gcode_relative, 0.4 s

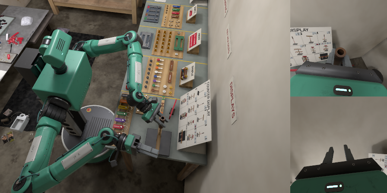R 660 -416 515, 99 -17 0, 0 0 -100, 35. L 690 -201 347, 81 -29 -51, -33 -94 0, 23. Base. Camera 651 -632 1299, -8 51 -85, 98 17 1

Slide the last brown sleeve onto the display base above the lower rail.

T2 G91 G1 X-0.2 Y0.0 Z-59.4 A0.1 B-0.4 C-0.5 S1.2
